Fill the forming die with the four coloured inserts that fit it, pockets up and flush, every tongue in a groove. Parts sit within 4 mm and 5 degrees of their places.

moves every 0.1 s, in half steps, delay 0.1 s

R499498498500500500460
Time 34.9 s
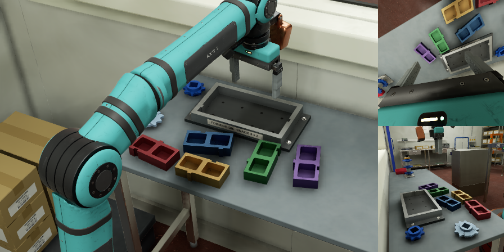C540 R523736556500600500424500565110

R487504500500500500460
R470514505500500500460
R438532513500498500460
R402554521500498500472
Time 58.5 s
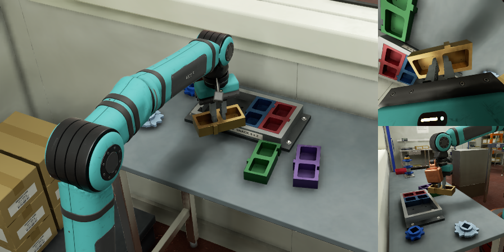C540 R502780586500600500409500459014

R559500627502402501500
R549510605502418501500
R539520578501438501500
R524526548500462500500
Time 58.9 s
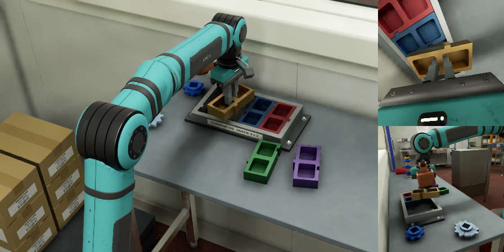C540 R511781606500600500440500420014

R512524524500480500500
R505514508
hold
hold
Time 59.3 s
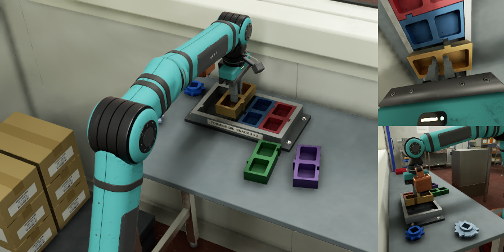C540 R513785610500600500450500413014

hold
hold
R501498497
R501502497501500497500
R501506497
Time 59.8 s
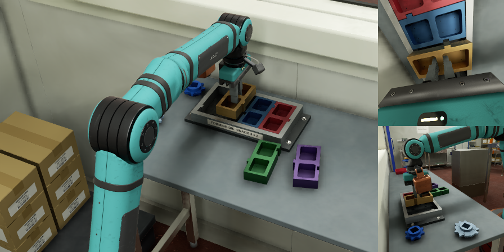C540 R513786610500600500450500413014

R500506496
R501508497
R501508497
R501510497
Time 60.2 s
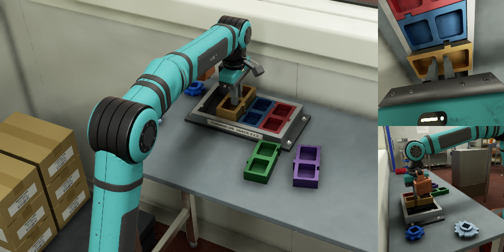C540 R513788610501600500450500413014

R501512497
R501512497
R501510497
R502510496
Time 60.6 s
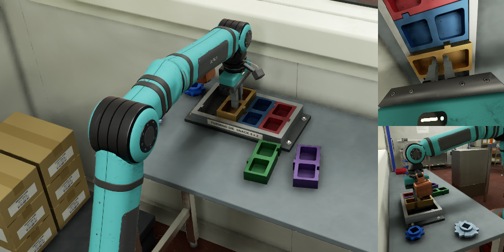C540 R513790610501600500450500413014

R502510496
R502510496
R501510497
R501510497
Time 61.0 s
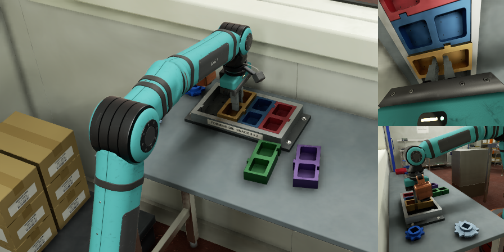C540 R514793610501600500450500413014

R501510497
R501510497
R501508497
hold
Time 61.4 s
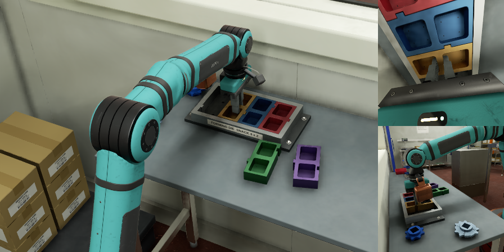C540 R514795610501600500450500413014

hold
hold
R499502498500500500527
R499498498
hold
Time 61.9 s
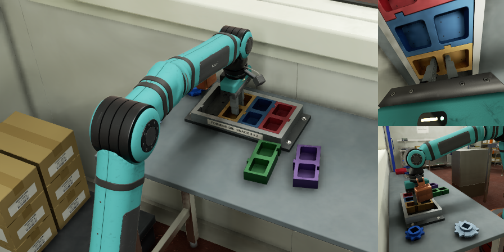C540 R514795610501600500450500413041

hold
hold
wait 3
R501482497
R501464495
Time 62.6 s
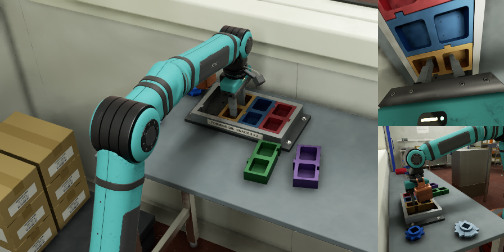C540 R513795610501600500450500413041

R502436487
R506418474500498500500
R515420441500496500500
R524438405500494500500
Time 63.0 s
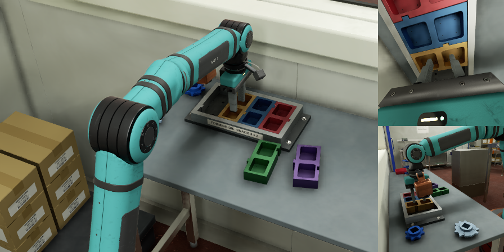C540 R514786608501600500451500413041

R532464369500492500500
R537480347500490500500
R541490335500490500500
R541496332500490500500
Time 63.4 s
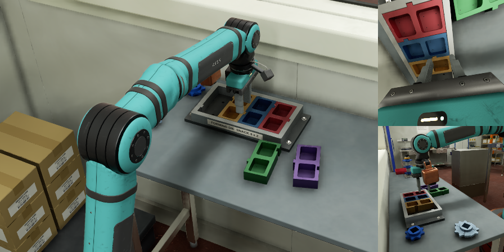C540 R519781589501600500455500411041

R538504340500490500500
R535514352498492501500
R528532381498492501500
R521546411
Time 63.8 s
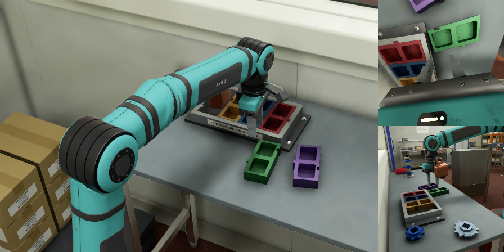C540 R525782565500600500459500409041

R512548444
R505542472
R501526487
R499512494500500500500
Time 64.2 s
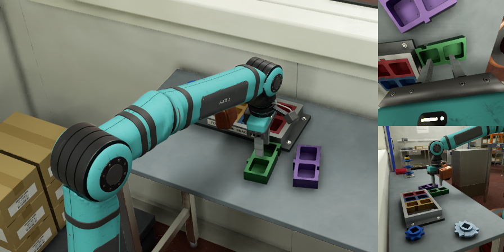C540 R527789557500600500461500408041

hold
R499498498
hold
hold
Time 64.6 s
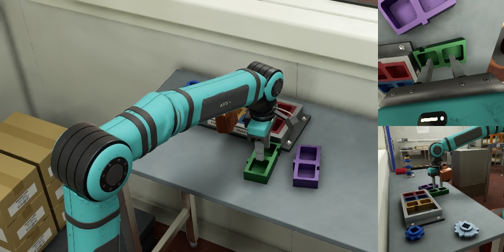C540 R527790556500600500461500408041

hold
hold
R498498501
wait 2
R498518501
R498536501
R498546501
R498544501
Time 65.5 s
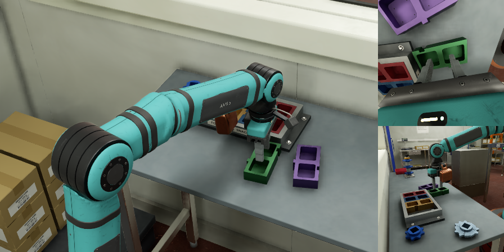C540 R527793557500600500461500408041

R497530499
hold
hold
R499498498500500500460
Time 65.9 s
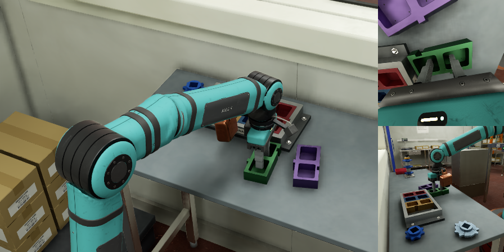C540 R527798557500600500461500408041

hold
hold
hold
hold
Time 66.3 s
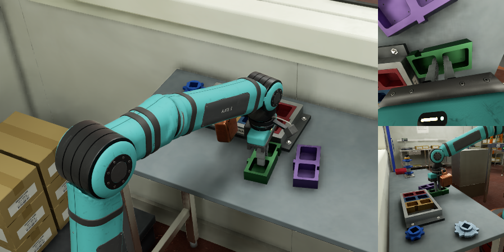C540 R527798557500600500461500408014

hold
R499482498
R498460501
R497424503500506500500
R493398509502516499500
R488398523502538499500
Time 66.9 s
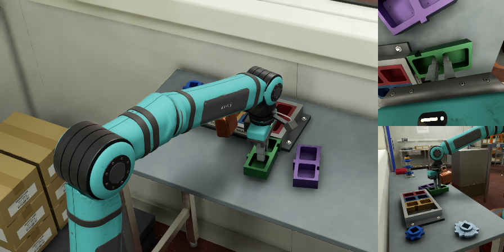C540 R527790557500600500458500409014

R481418540500562500500
R474448554500584500500
R471472563500596500500
R467486568500602500500
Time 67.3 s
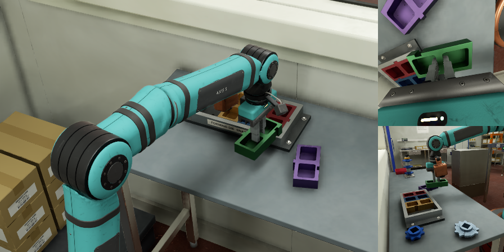C540 R523780565500600500428500431014

R468494569500606500500
R467494570500608500500
R466496568501608498500
R467494569501608498500
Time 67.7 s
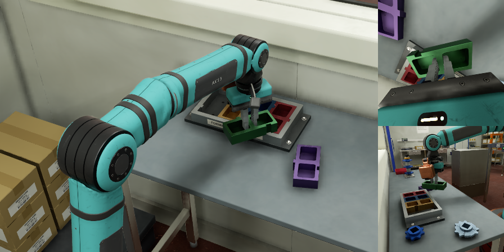C540 R519780575500600499402500481014

R466494569500608498500
R466494570502608500500
R468496569502608500500
R467496570502608500500
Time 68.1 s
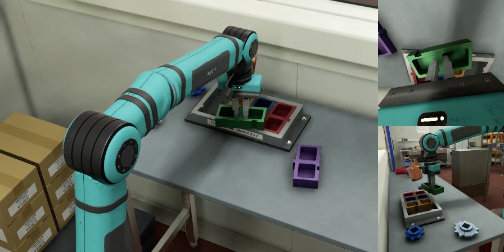C540 R514780586500600500407500537014

R467494569500608500500
R467496570500608500500
R466494570500608500500
R468494569500610500500
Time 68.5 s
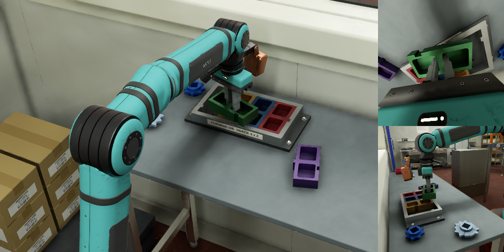C540 R509780597500600500442500582014

R467494567500610500500
R468494567500610500500
R467496567500608500500
R468496565500604500500
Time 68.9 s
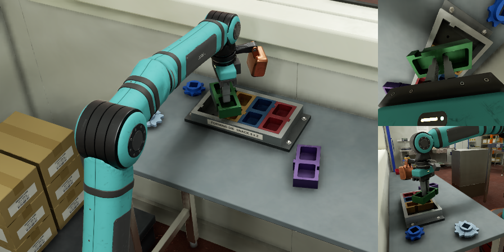C540 R504780608500600500497500600014

R472498561500596500500
R475510551500580500500
R482520537502560500500
R489526523502538499500
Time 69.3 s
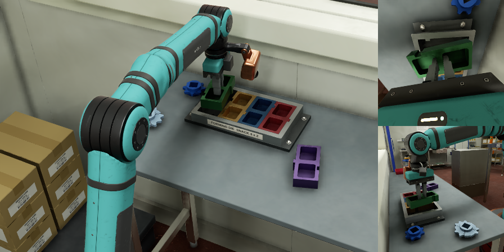C540 R500782617500600500542500591014

R494524511
hold
hold
hold
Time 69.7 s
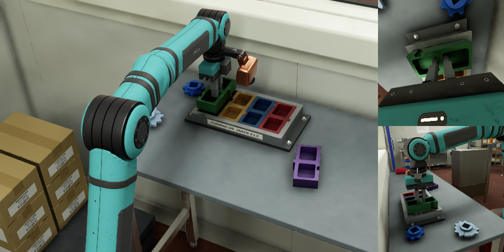C540 R499785618500600500549500587014

hold
R501496497
hold
hold
R502496496
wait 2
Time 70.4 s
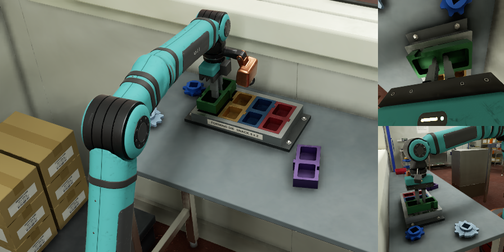C540 R499786618500600500549500587014

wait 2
R500496496500502500500
R502500495
R502504495
R502506496
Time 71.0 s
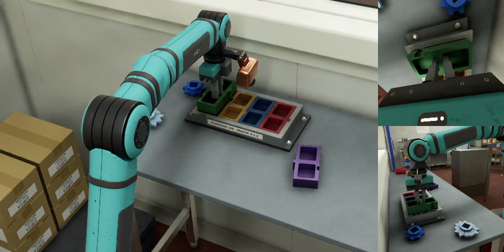C540 R500787618500600500550500587014

R501506497
R501508497
R501508497
R501510497
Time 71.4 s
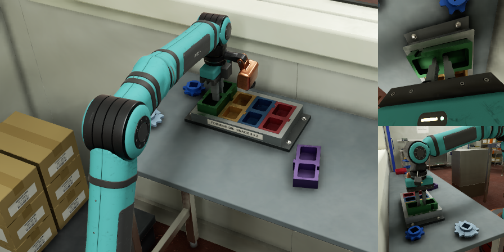C540 R500789618500600500550500587014

R499510498
R499510498
R499510498
R501510497
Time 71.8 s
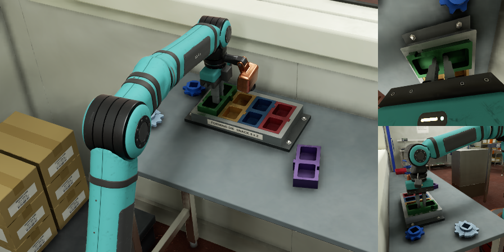C540 R500791618500600500550500587014

R501512497
R501512497
R501512497
R501510497
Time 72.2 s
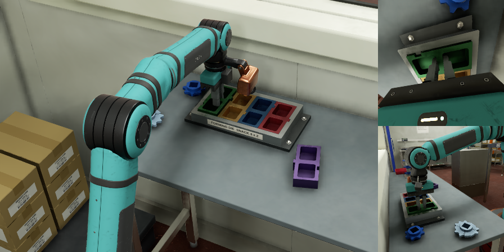C540 R500794618500600500550500587014

R501510497
R499506498
R499502498
R499502498
hold
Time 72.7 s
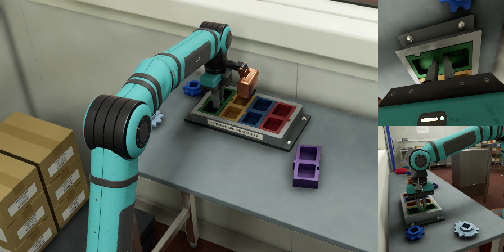C540 R500795618500600500550500587014

hold
R501502497498500501527
R501500497
hold
hold
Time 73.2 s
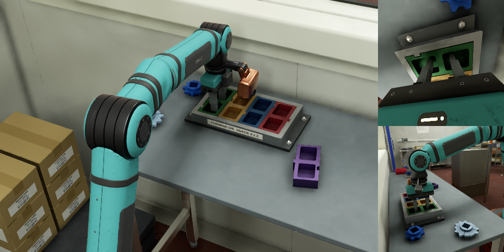C540 R500796618500600499550501587041

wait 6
R499496498
R499494498
hold
hold
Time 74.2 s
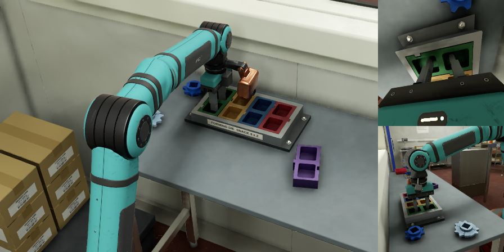C540 R500795618500600499550501587041

hold
hold
R501480497
R501458497
R501422497
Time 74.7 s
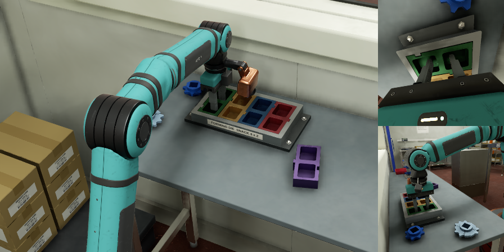C540 R500793618500600499550501587041

R499390498
R499368498
R498362497
R500378496
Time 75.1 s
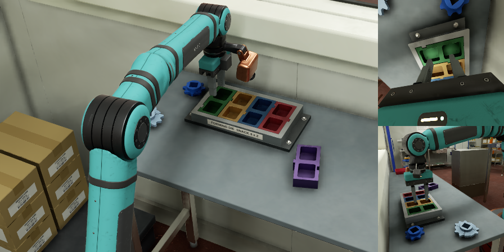C540 R499776618500600499550501587041

R500404496
R501440497
R501468497
hold
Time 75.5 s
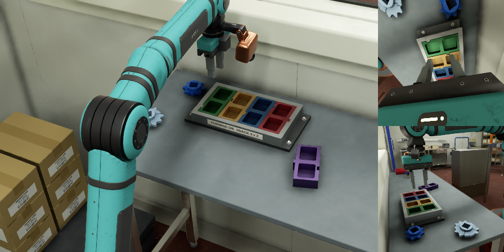C540 R499764618500600499550501587041

hold
hold
hold
hold
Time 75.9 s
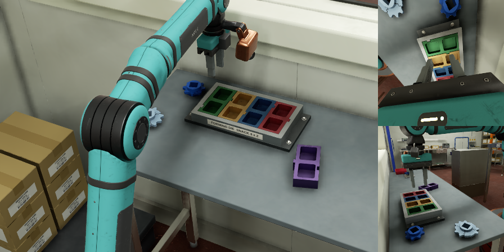C540 R500764618500600499550501587041

hold
hold
hold
hold
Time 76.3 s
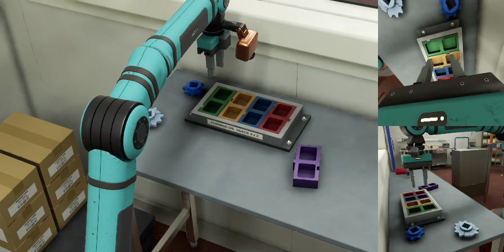C540 R500764618500600499550501587041

hold
hold
hold
hold
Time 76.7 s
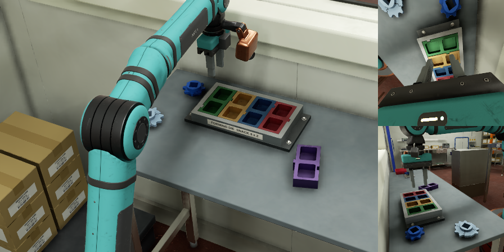C540 R500764618500600499550501587041

done
